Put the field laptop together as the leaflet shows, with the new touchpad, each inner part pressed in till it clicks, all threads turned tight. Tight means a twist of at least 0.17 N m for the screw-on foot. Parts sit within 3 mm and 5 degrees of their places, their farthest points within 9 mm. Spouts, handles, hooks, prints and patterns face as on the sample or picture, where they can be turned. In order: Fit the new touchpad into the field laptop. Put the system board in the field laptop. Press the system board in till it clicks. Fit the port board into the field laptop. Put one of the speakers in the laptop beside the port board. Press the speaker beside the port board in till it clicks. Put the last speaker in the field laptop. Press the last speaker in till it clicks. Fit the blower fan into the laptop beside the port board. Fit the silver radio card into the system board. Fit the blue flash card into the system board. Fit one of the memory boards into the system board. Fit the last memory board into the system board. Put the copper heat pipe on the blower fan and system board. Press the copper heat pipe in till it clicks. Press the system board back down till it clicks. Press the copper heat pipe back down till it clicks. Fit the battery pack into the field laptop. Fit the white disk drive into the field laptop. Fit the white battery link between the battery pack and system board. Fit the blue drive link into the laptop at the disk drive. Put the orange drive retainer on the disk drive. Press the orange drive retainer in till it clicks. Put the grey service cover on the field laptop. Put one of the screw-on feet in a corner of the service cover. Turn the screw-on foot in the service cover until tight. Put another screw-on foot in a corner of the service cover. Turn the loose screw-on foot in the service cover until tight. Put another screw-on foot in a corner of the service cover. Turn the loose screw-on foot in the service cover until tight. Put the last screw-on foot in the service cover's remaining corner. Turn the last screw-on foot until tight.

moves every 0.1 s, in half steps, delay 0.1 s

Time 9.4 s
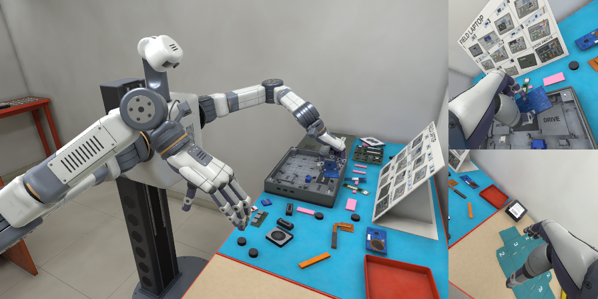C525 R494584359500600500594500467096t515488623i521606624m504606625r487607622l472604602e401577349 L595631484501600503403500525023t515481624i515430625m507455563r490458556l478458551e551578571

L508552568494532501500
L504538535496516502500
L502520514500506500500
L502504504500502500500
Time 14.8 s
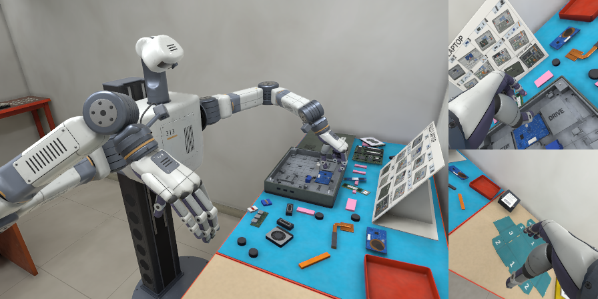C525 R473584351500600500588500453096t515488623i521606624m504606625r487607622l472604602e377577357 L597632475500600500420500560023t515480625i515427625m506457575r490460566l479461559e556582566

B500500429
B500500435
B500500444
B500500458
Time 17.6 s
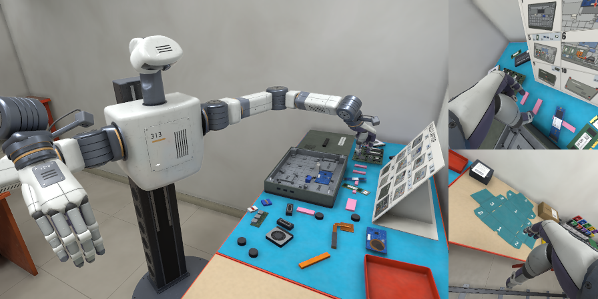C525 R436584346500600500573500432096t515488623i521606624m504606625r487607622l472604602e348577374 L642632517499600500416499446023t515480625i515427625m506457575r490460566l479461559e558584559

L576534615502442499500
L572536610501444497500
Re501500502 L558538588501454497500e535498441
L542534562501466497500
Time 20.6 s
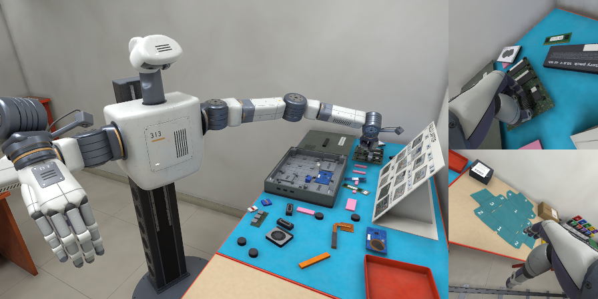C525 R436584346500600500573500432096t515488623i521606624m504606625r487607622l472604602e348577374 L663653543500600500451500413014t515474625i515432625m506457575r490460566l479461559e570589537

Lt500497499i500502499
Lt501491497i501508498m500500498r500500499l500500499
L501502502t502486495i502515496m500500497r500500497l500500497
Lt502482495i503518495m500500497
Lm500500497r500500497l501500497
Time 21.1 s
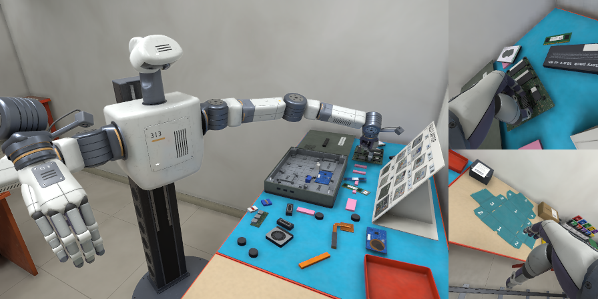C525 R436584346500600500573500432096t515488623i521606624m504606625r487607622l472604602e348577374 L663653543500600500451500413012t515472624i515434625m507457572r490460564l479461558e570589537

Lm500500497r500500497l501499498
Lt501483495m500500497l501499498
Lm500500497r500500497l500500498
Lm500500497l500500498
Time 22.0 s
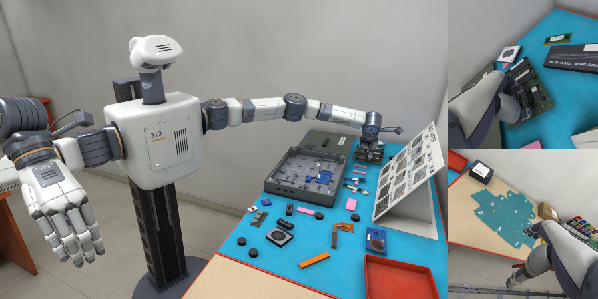C525 R436584346500600500573500432096t515488623i521606624m504606625r487607622l472604602e348577374 L663653543500600500451500413011t515471624i516434625m507457565r490459558l479460552e570589537

L500498500m500499499r500499499l500499499
L500492500
L500480500
L500470500m500499499r499499499
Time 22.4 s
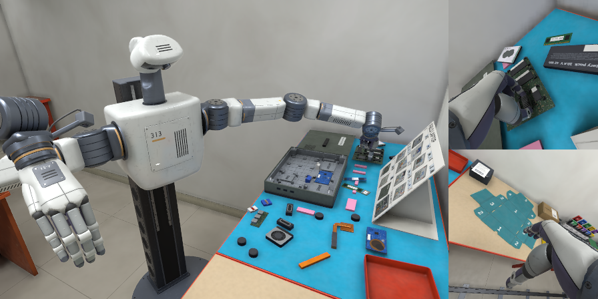C525 R436584346500600500573500432096t515488623i521606624m504606625r487607622l472604602e348577374 L663653543500600500451500413012t515471624i516434625m507456563r490458556l478459551e570588537

L497460499
L493450494
L481438482500502500500
L465432465500504500500
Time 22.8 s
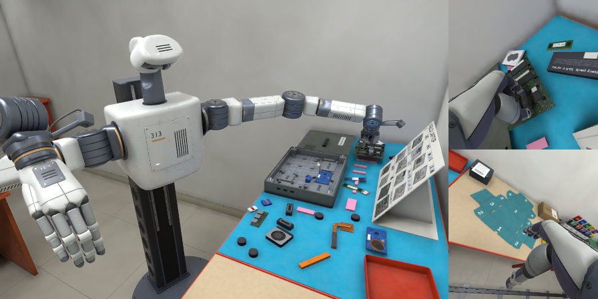C525 R436584346500600500573500432096t515488623i521606624m504606625r487607622l472604602e348577374 L663645543500600500451500413012t515471624i516434625m507455562r490458556l478458551e569586539

L446434447500508500500
L433442437500510500500
L428452431501510502500
L427460427501510502500
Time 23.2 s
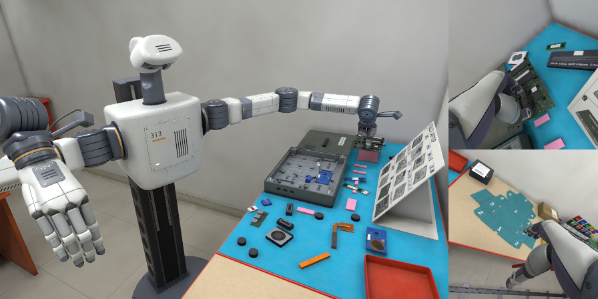C525 R436584346500600500573500432096t515488623i521606624m504606625r487607622l472604602e348577374 L652633533500600500447500415012t515471624i516434625m507455562r490458556l478458551e565584549

L426466425501510502500
L425468424498510501500
L423470424498510501500
L422472423501510502500
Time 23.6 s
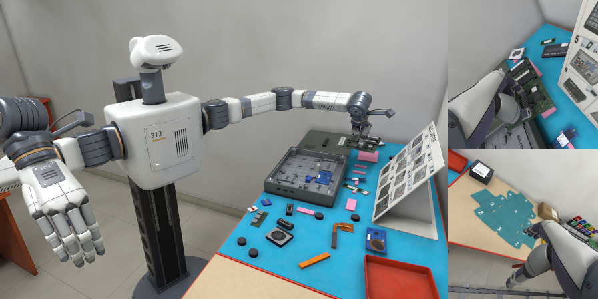C525 R436584346500600500573500432096t515488623i521606624m504606625r487607622l472604602e348577374 L638626519501600500441500419012t515471624i516434625m507455562r490458556l478458551e562583554

L422478423501512502500
L422480421501512502500
L420484422499512503500
L420486422499510503500
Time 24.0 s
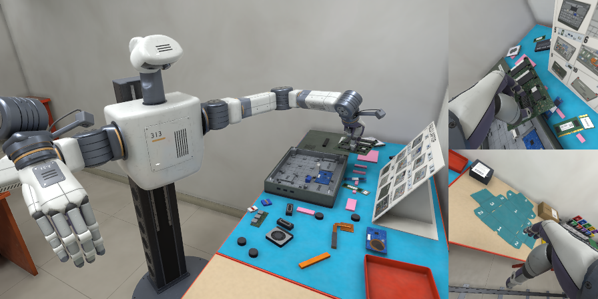C525 R436584346500600500573500432096t515488623i521606624m504606625r487607622l472604602e348577374 L624621504501600500435500424012t515471624i516434625m507455562r490458556l478458551e562583555

L422490421501510502500
L422492421501510502500
L428494425501510502500e517488464
L429496428501510502500e514468463
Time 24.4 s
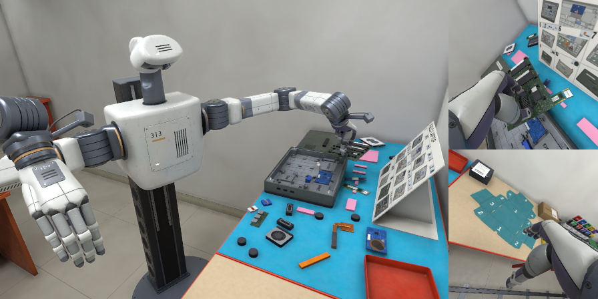C525 R436584346500600500573500432096t515488623i521606624m504606625r487607622l472604602e348577374 L607619487500600500430500429012t515471624i516434625m507455562r490458556l478458551e565582548

L431498432500510500500e514446461
L425500428501510502500e516444452
L421504425501510502500e517448444
L421510423501510502500
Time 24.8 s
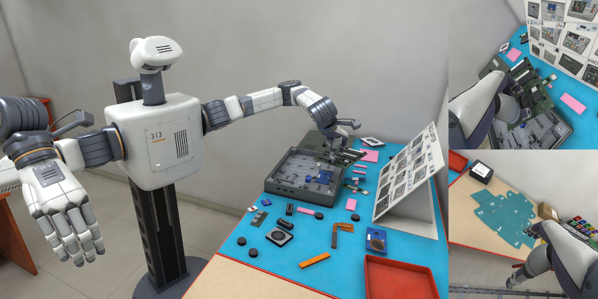C525 R436584346500600500573500432096t515488623i521606624m504606625r487607622l472604602e348577374 L595619475500600500426500433012t515471624i516434625m507455562r490458556l478458551e567575542

L423518424500512500500
L426526425500510500500t503483495r500499500
L436532438500508500500
L451532452499506503500
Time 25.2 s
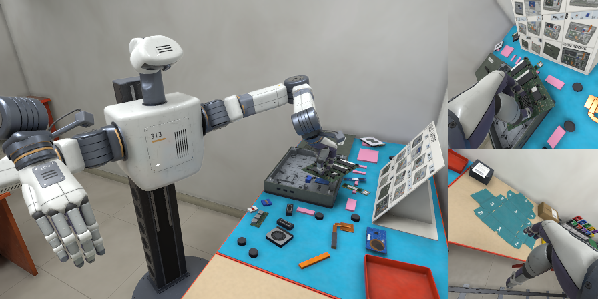C525 R436584346500600500573500432096t515488623i521606624m504606625r487607622l472604602e348577374 L579624460501600500421501439012t516471624i516434625m507455562r490457556l478458551e572568525

L473526473499504503500
L488514488e502494484
hold
hold
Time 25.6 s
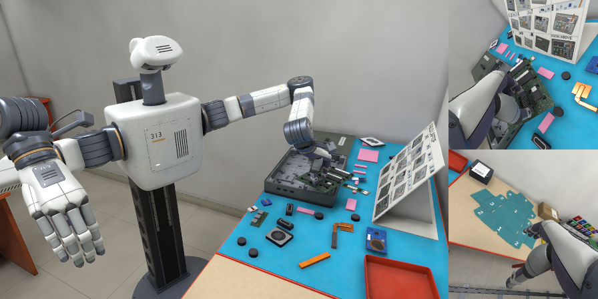C525 R436584346500600500573500432096t515488623i521606624m504606625r487607622l472604602e348577374 L575628456499600500420499440012t516471624i516434625m507455562r490457556l478458551e573568520

hold
B500500502
B500500510
B500500524
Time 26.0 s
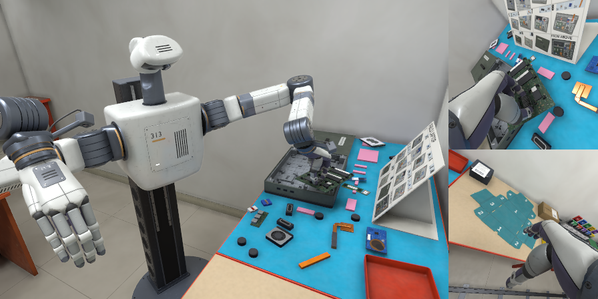C525 R437584346500600500573500432096t515488623i521606624m504606625r487607622l472604602e348577374 L575627456499600500420499440012t516471624i516434625m507455562r490457556l478458551e572567520

B500500541
B500500556
B500500565
B500500571
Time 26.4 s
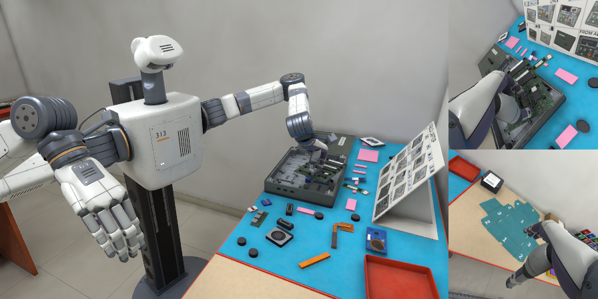C525 R455584347500600500581500442096t515488623i521606624m504606625r487607622l472604602e360577365 L578627475499600500428499430012t516471624i516434625m507455562r490457556l478458551e568567535

B500500571
L500498500502500499500 B500500568
B500500561
B500500549
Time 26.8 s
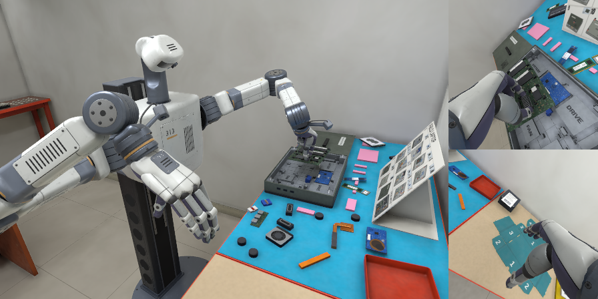C525 R486584355500600500592500461096t515488623i521606624m504606625r487607622l472604602e393577351 L578627507499600500446499416012t516471624i516434625m507455562r490457556l478458551e553567566

B500500534
B500500517
hold
hold
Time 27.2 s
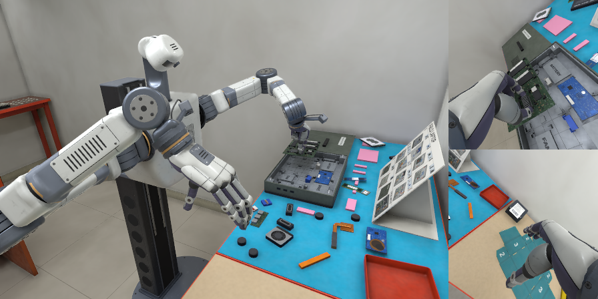C525 R494584359500600500595500468096t515488623i521606624m504606625r487607622l472604602e402577349 L577627517500600500451499413012t517471624i516434625m507455562r490457556l478458551e548567574

Lt501484495
hold
hold
L498512501
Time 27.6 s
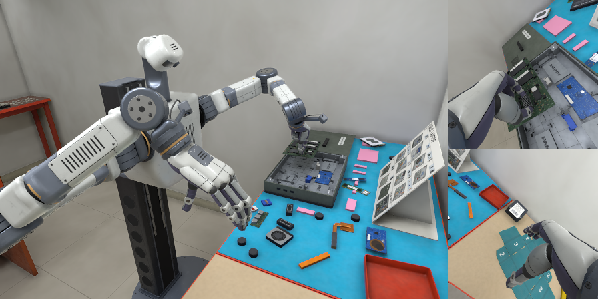C525 R494584359500600500594500467096t515488623i521606624m504606625r487607622l472604602e402577349 L577627516500600500451500413012t516471624i516434625m507455562r490457556l478458551e548567573

L497526499
L496546500
L496554502
L496554502
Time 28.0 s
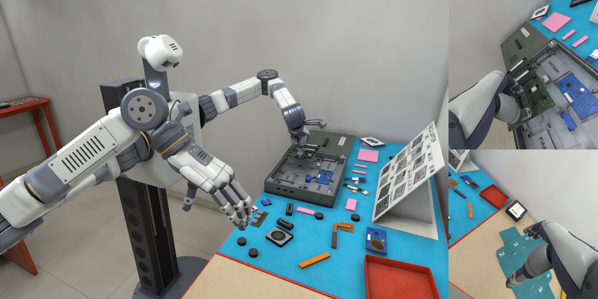C525 R494584359500600500594500467096t515488623i521606624m504606625r487607622l472604602e402577349 L576633516499600500451500413012t516471624i516434625m507455562r490457556l478458551e548569573

L498540501
L497520499
L497506499
hold
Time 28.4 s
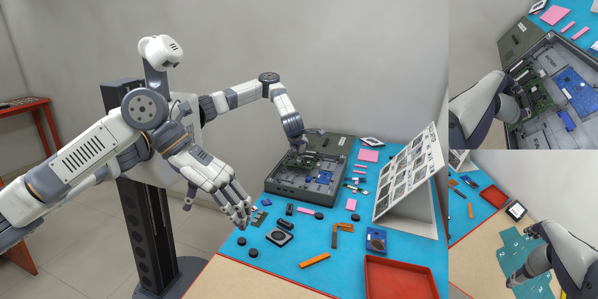C525 R494584359500600500594500467096t515488623i521606624m504606625r487607622l472604602e402577349 L576640516500600500451500413012t516471624i516434625m507455562r490457556l478458551e550572572

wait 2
L500502500502500499500
L501506497504502498500
L501510497504502500500
L500512496505502502500
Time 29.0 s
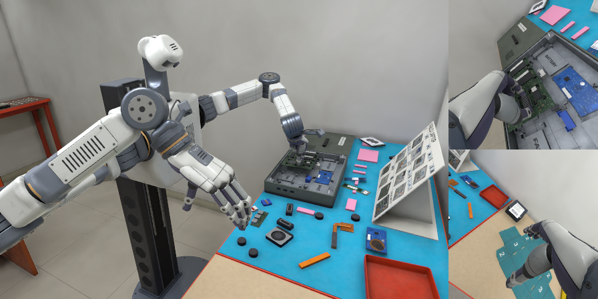C525 R494584359500600500594500467096t515488623i521606624m504606625r487607622l472604602e402577349 L576641516500600501451501413012t516471624i516434625m507455562r490457556l478458551e550572572

L501512497t500484496
L499512498
L500512500502500499500
L500512500e503498497
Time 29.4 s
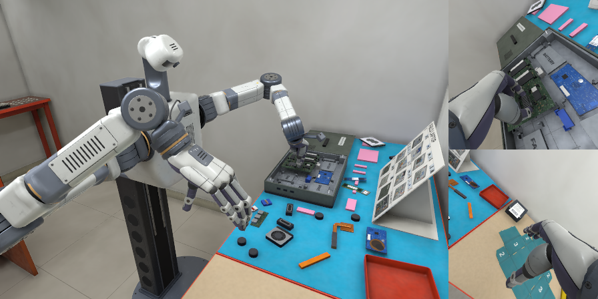C525 R494584359500600500594500467096t515488623i521606624m504606625r487607622l472604602e402577349 L576644515499600503450502413012t515471624i516434625m507455562r490457556l478458551e551573570

L500512500e503498492
L500512500
L500512500
L500512500
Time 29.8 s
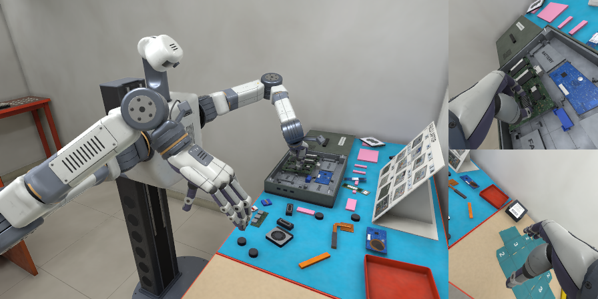C525 R494584359500600500594500467096t515488623i521606624m504606625r487607622l472604602e402577349 L576646516499600503450503413012t515471625i516434625m507455562r490457556l478458551e552573569

L500512500
L500516500
L502500499
Lt502482494
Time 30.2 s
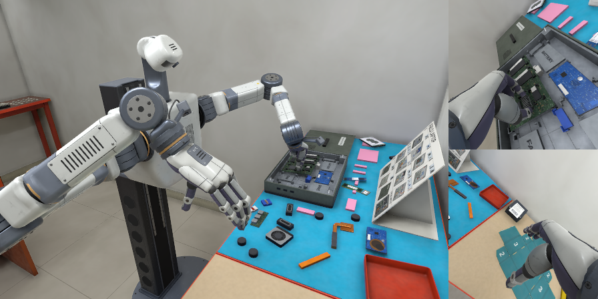C525 R494584359500600500594500467096t515488623i521606624m504606625r487607622l472604602e402577349 L576647515500600504450504413013t515472625i516434625m507455562r490457556l478458551e552573568

hold
hold
hold
Lt501484495
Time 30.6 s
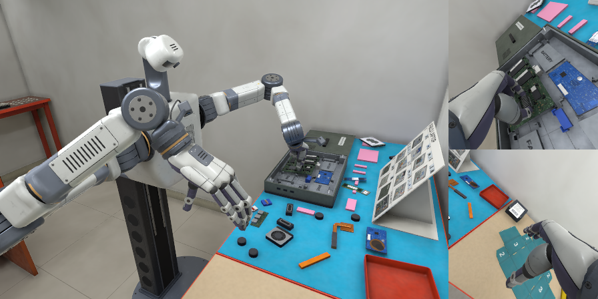C525 R494584359500600500594500467096t515488623i521606624m504606625r487607622l472604602e402577349 L576647515499600504450503413012t516471624i516433625m507455562r490457556l478458551e552573569

L498496501
L498490501499500503500
L496484502
hold
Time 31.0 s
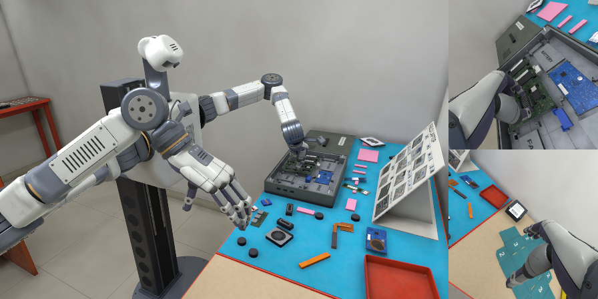C525 R494584359500600500594500467096t515488623i521606624m504606625r487607622l472604602e402577349 L576646515498600503450502413012t516471624i516434625m507455562r490457556l478458551e551573569

hold
hold
hold
L502502499503500501500
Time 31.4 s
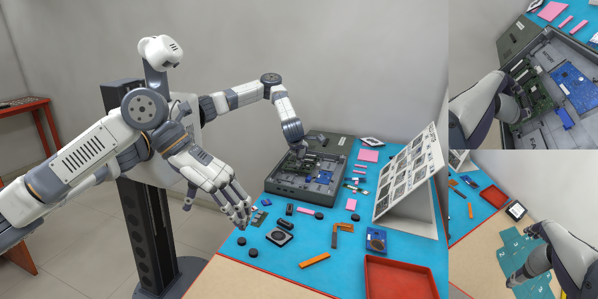C525 R494584359500600500594500467096t515488623i521606624m504606625r487607622l472604602e402577349 L575645516498600503450501413012t516471624i516434625m507455562r490457556l478458551e551573570

L502506499504502505500
L501512497505502507500
L499514498
L500514500
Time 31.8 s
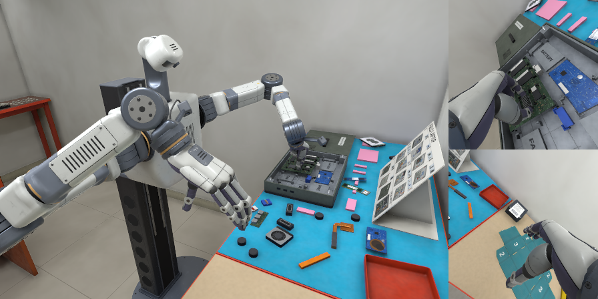C525 R494584359500600500594500467096t515488623i521606624m504606625r487607622l472604602e402577349 L575647515495600505449502414012t516471624i516434625m507455562r490457556l478458551e552573568

L501510502
L500508500
L500504500
hold
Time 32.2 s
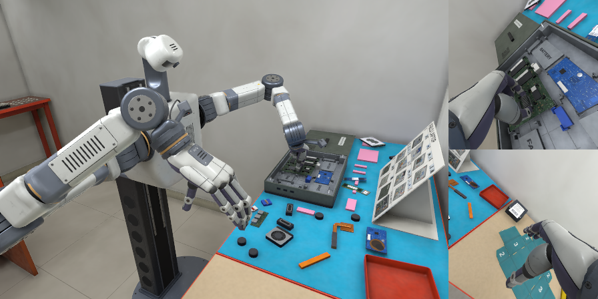C525 R494584359500600500594500467096t515488623i521606624m504606625r487607622l472604602e402577349 L575648516495600505449502414012t515471624i516433625m507455562r490457556l478458551e552574568

hold
Lt501490498i501511497
L502498499t500498500i500503500
L502486499t500502500i500498500
L504472505t500503500i500496500
L512472527498500496500t500506500i500495500m500500501r500501501l500500501
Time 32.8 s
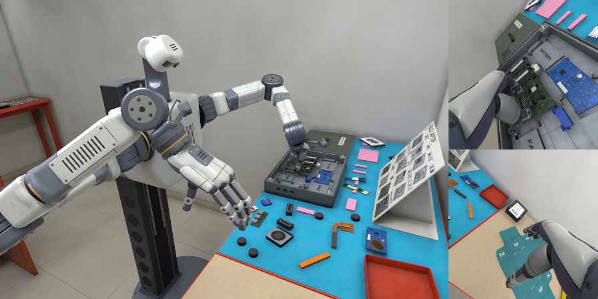C525 R494584359500600500594500467096t515488623i521606624m504606625r487607622l472604602e402577349 L576646516495600505449502414016t515474624i515431626m507455562r490457556l478458551e552573568

L522482551495500493500t500506500i500495500m500501505r500502503l500501503
L529496570492500492500t500504500i500498500m500502507r500501503l501503504e456506569
L530500568492500492500m500502507r500501506l500501504
L520500546m500500506l500501503
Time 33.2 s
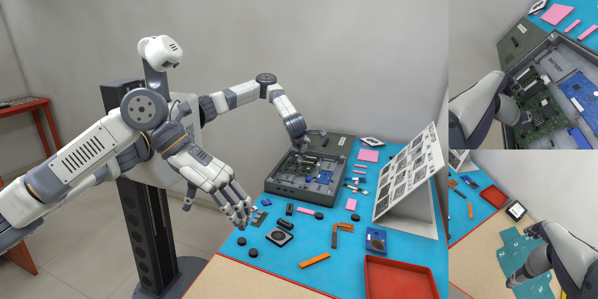C525 R494584359500600500594500467096t515488623i521606624m504606625r487607622l472604602e402577349 L580643525499600502449501414022t515479624i515427626m507456568r490458559l478461554e547574577

Lm500500505r500500503l500500502
Lr500500502l501500502
Lr500500502
Lr500500502l501500502
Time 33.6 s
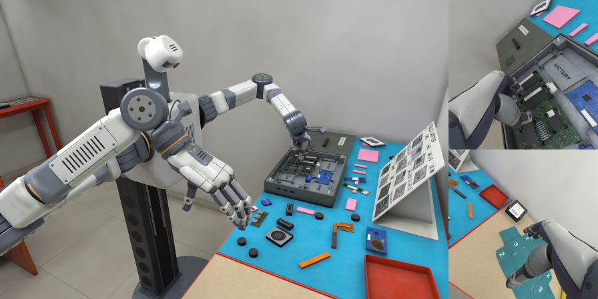C525 R494584358500600500594500467096t515488623i521606624m504606625r487607622l472604602e402578349 L582643529500600501449501414022t515479624i515427626m507457574r490459564l478461557e543575582

L500506500t500495500i500505500r500501502l500500503
L504514498498500501500
L503516497t500495500i500505500l500500501
Lt500495500i500505500
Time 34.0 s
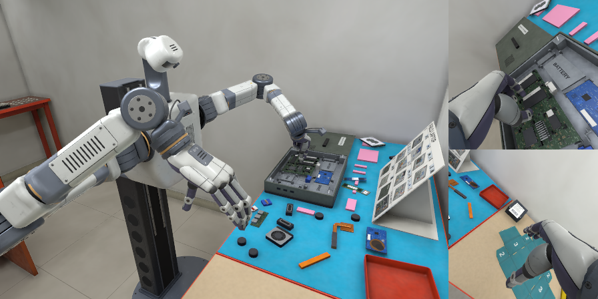C525 R494584359500600500594500467096t515488623i521606624m504606625r487607622l472604602e402578349 L582645529500600500449500414016t515475624i515431626m507457574r490460566l478461560e543575582

Lt500496500i500505500
Lt500496500i500506500
Lt500496500i500506500
Lt500496500i500506500
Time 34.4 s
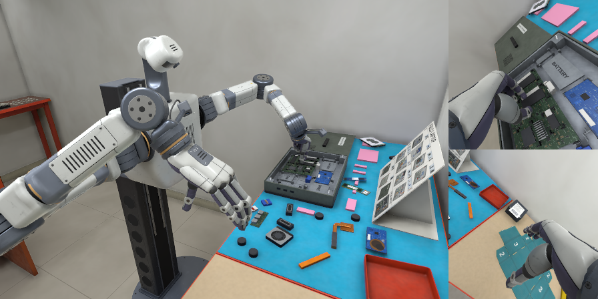C525 R494584359500600500594500467096t515488623i521606624m504606625r487607622l472604602e402578349 L582645529500600500449500414008t515470624i516437626m507457574r490460566l478461560e543575582

Lt500496500i501506500
Lt500495500
Lt499495500
Lt500496498i501506498
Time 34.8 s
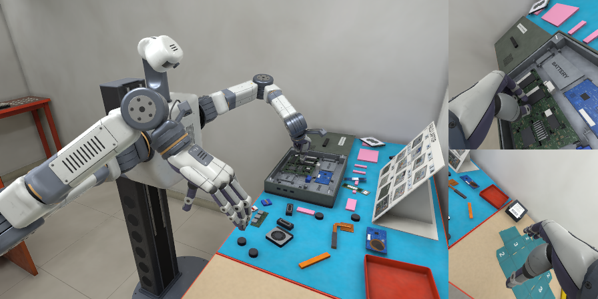C525 R494584359500600500594500467096t515488623i521606624m504606625r487607622l472604602e402578349 L582645529500600500449500414000t515464625i516444626m507457574r490460566l478461560e543575582

Lt501488496i502513495m500500498r500500498l501500498
Lt500499500i499499500m500500501r500500501l501500500
L500502500r500500501
L500506500t500502501l500500501
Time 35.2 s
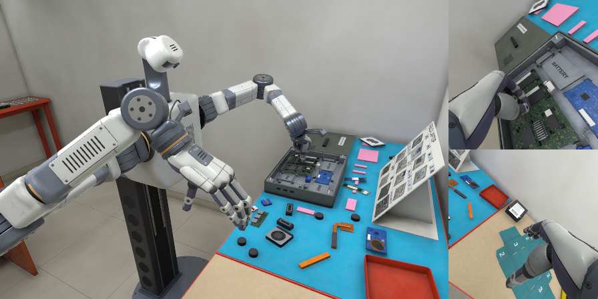C525 R494584359500600500594500467096t515488623i521606624m504606625r487607622l472604602e402578349 L582645529500600500449500414000t515461624i517447625m507457574r490460565l479461559e543575582

L500510500
L500512500
L500510500
L499506503
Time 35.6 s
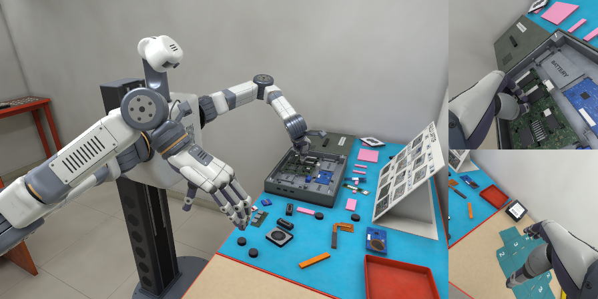C525 R494584359500600500594500467096t515488623i521606624m504606625r487607622l472604602e402578349 L582647529500600500449500414000t515462624i516445625m507457575r490460566l479461560e544576582

L497506503
L497508503
L496508502
L496510502
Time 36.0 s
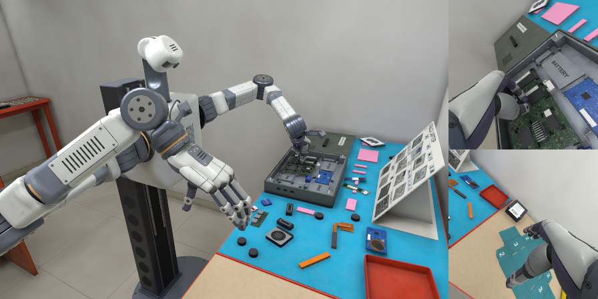C525 R494584359500600500594500467096t515488623i521606624m504606625r487607622l472604602e402578349 L582647529501600500449500414000t515462624i516446625m507457575r490460566l479461560e543576582

Li500498501
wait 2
L498508501i499497501
L498506501i499496501
L496506502
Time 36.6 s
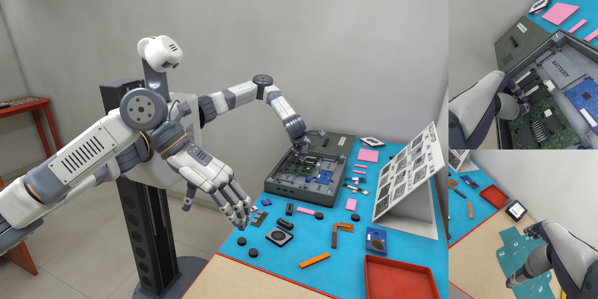C525 R494584359500600500594500467096t515488623i521606624m504606625r487607622l472604602e402578349 L582647529501600500449500414000t515462624i516446625m507457575r490460566l479461560e543576582

L495506502
Li499496501
L498504501i500498500
L500506500
L500508500
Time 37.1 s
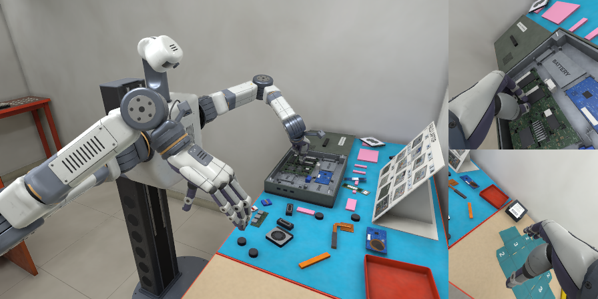C525 R494584359500600500594500467096t515488623i521606624m504606625r487607622l472604602e402578349 L581647529500600500449500414000t515462624i516444625m507457575r490460566l479461560e543576582

L502508499i500499501
Li499499501
hold
hold
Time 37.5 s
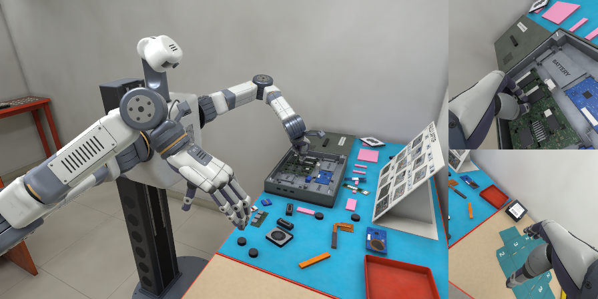C525 R494584359500600500594500467096t515488623i521606624m504606625r487607622l472604602e402578349 L582647529500600500449500414000t515462624i516444626m507457575r490460566l479461560e543576582

L500514500
L500518500
L500522500
L500528500
L500532500
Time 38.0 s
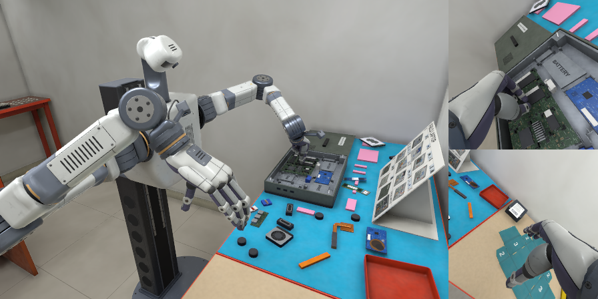C525 R493584359500600500594500467096t515488623i521606624m504606625r487607622l472604602e402578349 L582648529502600500450501414000t515462624i516445626m507457575r490460566l479461560e543576582

L500536500
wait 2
L501534497498502505500i499497501
Li499496501
hold
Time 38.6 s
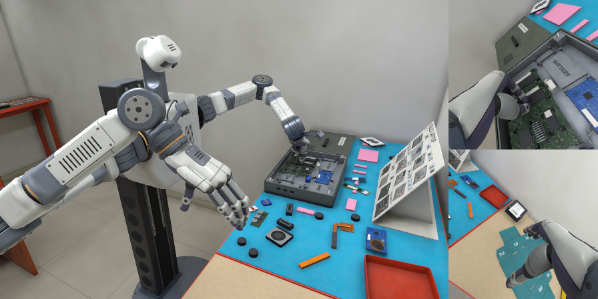C525 R493584359500600500594500467096t515488623i521606624m504606625r487607622l472604602e402578349 L582648529503600501450502414000t515462624i516445625m507457575r490460566l479461560e544577582

L502530499t500512500i498483500
L502524499t500524500i498468498
L502508499t500524500i499461497
L503486501t500517500i499460498
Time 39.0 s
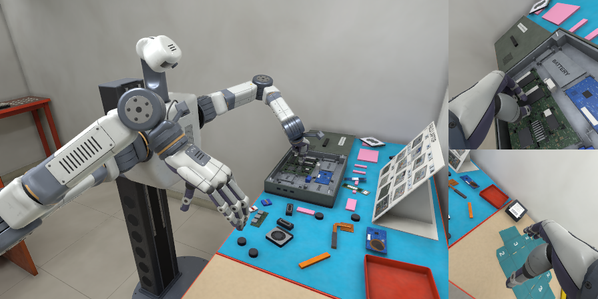C525 R493584358500600500594500467096t515488623i521606624m504606625r487607622l472604602e402578349 L581648529502600501449501414008t515472625i516441623m507457575r490460566l479461560e544577582

L501456502498502501500t500509500i500469498
L495424493498508501500t500503500i500501502e488478512
L481420471500530500500i500513504e489472509
L464442442500560500500i500516504
